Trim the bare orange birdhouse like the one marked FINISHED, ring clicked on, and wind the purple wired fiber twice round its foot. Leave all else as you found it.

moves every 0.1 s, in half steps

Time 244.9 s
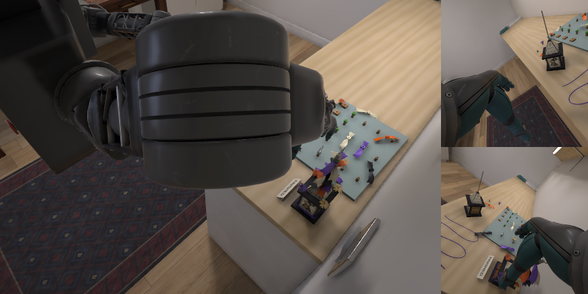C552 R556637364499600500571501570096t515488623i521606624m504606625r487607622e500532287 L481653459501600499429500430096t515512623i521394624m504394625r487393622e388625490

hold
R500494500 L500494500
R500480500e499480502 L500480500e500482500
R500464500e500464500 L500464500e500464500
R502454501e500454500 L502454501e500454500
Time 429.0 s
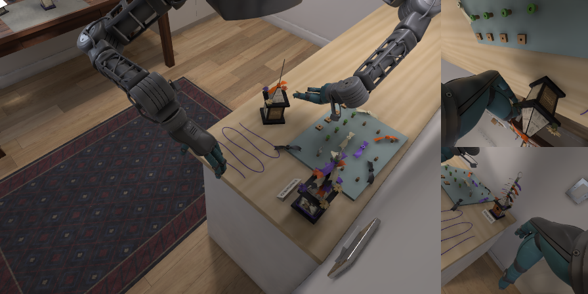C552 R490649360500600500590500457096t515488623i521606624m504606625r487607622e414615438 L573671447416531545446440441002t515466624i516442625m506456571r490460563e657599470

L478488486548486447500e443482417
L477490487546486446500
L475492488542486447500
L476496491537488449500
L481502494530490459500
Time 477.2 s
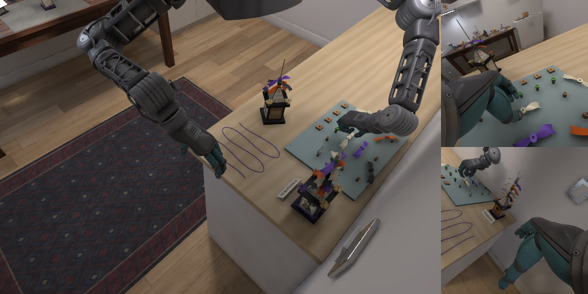C552 R490649360500600500590500457096t515488623i521606624m504606625r487607622e414614438 L619685416518597518570500428027t515475624i524432626m507432625r490460566e649597460

hold
hold
hold
hold
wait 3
L502508501
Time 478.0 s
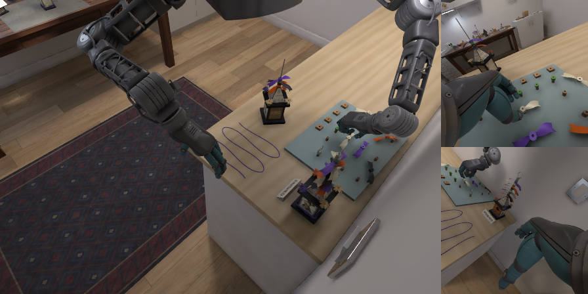C552 R490649360500600500590500457096t515488623i521606624m504606625r487607622e414614438 L619685416518597518570500428027t515475624i524432626m507432625r490460566e649597460

L505518504499498502500
L508530506497498503500
L510534507497498503500
L506528505
L502518501499500502500
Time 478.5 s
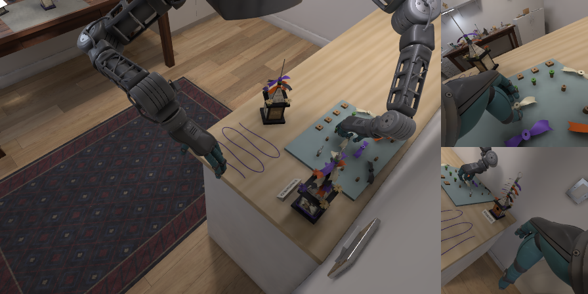C552 R490649360500600500590500457096t515488623i521606624m504606625r487607622e414614438 L621692418516597516571500429027t515475624i524432626m507432625r490460566e648601461

hold
L500502500
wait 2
Lt500496500i500505500m500505500
hold
Li500506500m500505500
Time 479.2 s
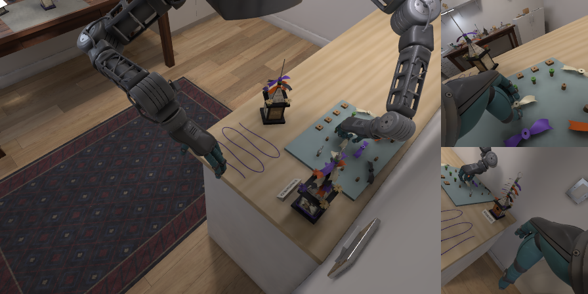C552 R490649360500600500590500457096t515488623i521606624m504606625r487607622e414614438 L621693417516597516570500429021t516472624i524436626m507436625r490460566e648601461

Lt499497500i500506500m500505500
Lt499497500i500506500m500505500
Lt500497500i500506500m500505500
Lt500496501i500506500m500505500
Lt500496500i500501499m500501499
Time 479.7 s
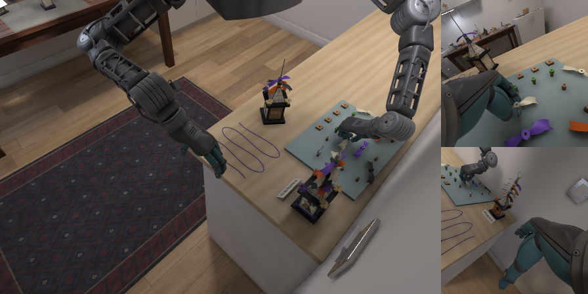C552 R490649360500600500590500457096t515488623i521606624m504606625r487607622e414614438 L621693418516597516570500429010t515468624i524443626m507442626r490460566e648601461

Lt500496500m500500499
Lt500497499i499505499m500503499
Li499506499r500500498
hold
Lr500500497
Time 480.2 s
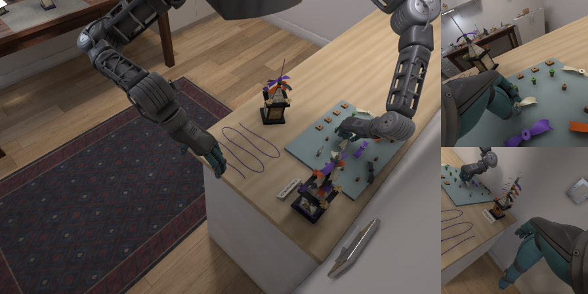C552 R490649360500600500590500457096t515488623i521606624m504606625r487607622e414614438 L621693418516597516570500429008t515467625i524444626m507443626r490460564e648601461

Lr500499498
Lt501497499
L502498496
L502494496
L498482499
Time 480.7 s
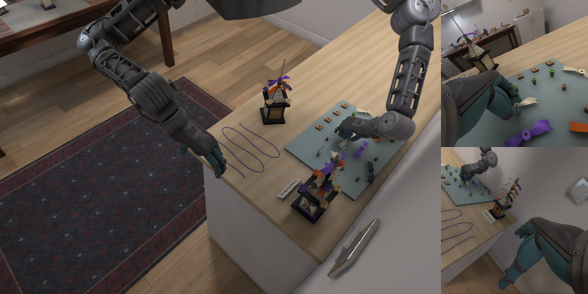C552 R490649360500600500590500457096t515488623i521606624m504606625r487607622e414615438 L621692418516597516570500429007t515466624i524444626m507443626r490459562e648601461

L493468501
L479452508502504495500e513470500
L458436516504510491500e510462492
L434424525508514488500e502464486
L416418534510518487500e490464474
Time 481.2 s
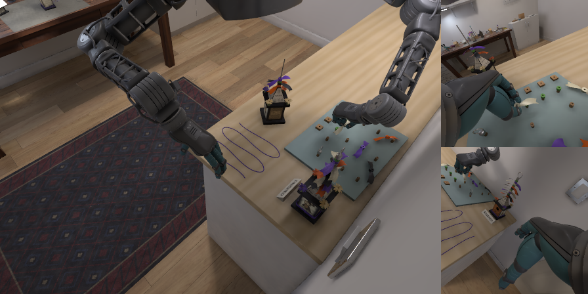C552 R491649360500600500590500457096t515488623i521606624m504606625r487607622e414615438 L610676422524595518565498424007t515467624i524445626m507444625r490459562e651594460

L407414539510522487500
L405412540509522489500
L406410543509522491500t500497499i499502499
L409408544506522496500e470466464
L416406545505524502500e471462467
